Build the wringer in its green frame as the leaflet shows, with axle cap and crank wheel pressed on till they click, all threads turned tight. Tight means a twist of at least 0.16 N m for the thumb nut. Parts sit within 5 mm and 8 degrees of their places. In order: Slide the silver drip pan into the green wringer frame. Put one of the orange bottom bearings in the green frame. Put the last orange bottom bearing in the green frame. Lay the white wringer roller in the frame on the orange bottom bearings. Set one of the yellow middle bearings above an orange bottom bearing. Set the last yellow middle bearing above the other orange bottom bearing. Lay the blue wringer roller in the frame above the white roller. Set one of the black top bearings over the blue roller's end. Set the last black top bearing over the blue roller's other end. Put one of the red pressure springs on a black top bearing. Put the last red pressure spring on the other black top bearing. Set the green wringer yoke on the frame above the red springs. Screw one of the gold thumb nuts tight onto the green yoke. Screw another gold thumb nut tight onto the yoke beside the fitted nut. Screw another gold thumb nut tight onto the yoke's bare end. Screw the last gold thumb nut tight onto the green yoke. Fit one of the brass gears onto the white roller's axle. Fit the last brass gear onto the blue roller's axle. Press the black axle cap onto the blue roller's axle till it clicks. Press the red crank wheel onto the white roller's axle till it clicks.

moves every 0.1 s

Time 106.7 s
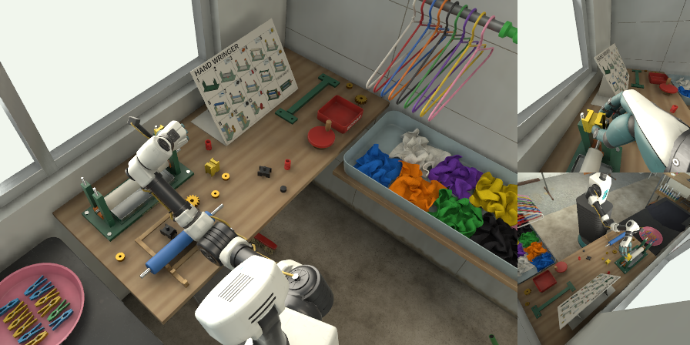C552 R430768498460577549566487574028t522532624i522572628m504576625r487577622l472579609e477781409

R501532499
R500533499
R500533498
R500532498
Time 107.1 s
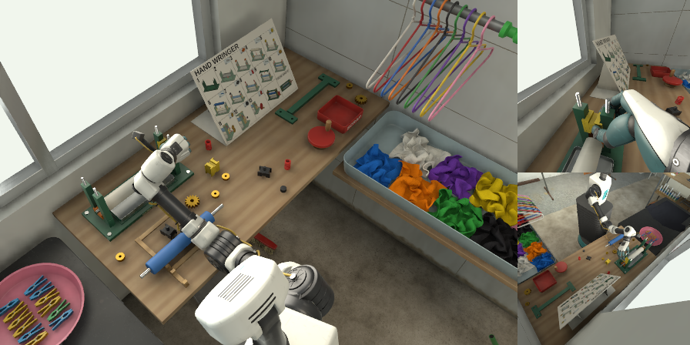C552 R430782498460577550566487574027t522532624i522572628m504576625r487577622l472579609e481789407

R501524498
R501515498
R501506498
hold
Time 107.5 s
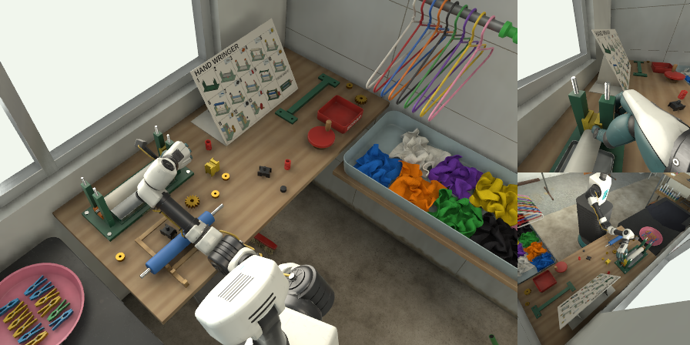C552 R430789498460577550566487574027t522532624i522572628m504576625r487577622l472579609e484793406

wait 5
Rt499499501i500497500
Rt500501500i500499500
Rt500498500i500502500m500502500r500502500l500502500
R500498499t500496499i500504499m500505500r500505500l500505500
Rt498489500i499512498m500508500r500508500l500508500
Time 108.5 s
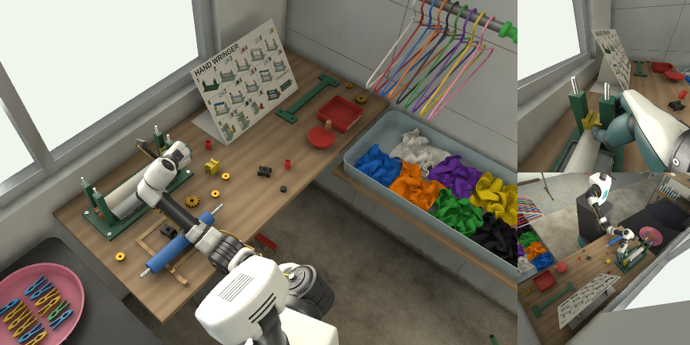C552 R430789498460577550566487574032t522529624i522574628m504578625r487579622l472581609e484793406

Rt496489501i499508498m500503500r500503500l500502500
Rt495492500i500502498m500498500r500498500l500496500
R504492495t496496500i500496499m500494500r500493500
R509482488t497498500i500496500l500496500
